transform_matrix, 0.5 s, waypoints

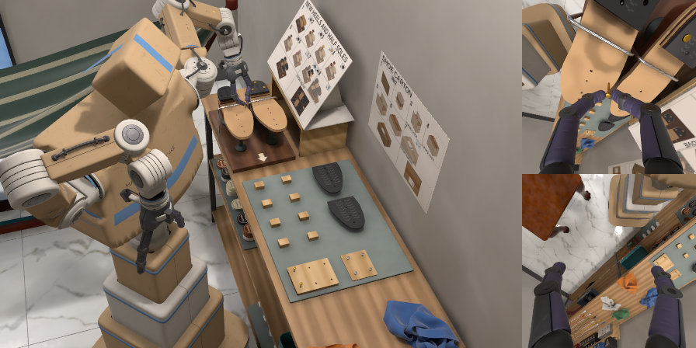R 278 -238 500, 0 0 -100, 0 100 0, 126, tips 0 -74 146, 0 74 147. L -24 608 201, 31 -6 -95, 20 98 0, 6, tips 0 10 146, 0 -12 147. Base. Camera 897 -883 1619, -35 61 -72, 86 51 1
right matrix: -1.000 0.000 -0.001 0.278 0.000 1.000 -0.002 -0.238 0.001 -0.002 -1.000 0.500; gripper: 0.126; thumb: 0.000 -0.074 0.146; index: 0.000 0.074 0.147
left matrix: -0.929 0.196 0.315 -0.024 0.185 0.981 -0.065 0.608 -0.321 -0.002 -0.947 0.201; gripper: 0.006; thumb: 0.000 0.010 0.146; index: 0.000 -0.012 0.147
base: 0.000 0.000 0.000

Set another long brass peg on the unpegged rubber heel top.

left matrix: -0.931 0.196 0.309 -0.134 0.186 0.981 -0.061 0.668 -0.315 0.000 -0.949 0.200; gripper: 0.000; thumb: 0.000 0.005 0.144; index: 0.000 -0.004 0.144
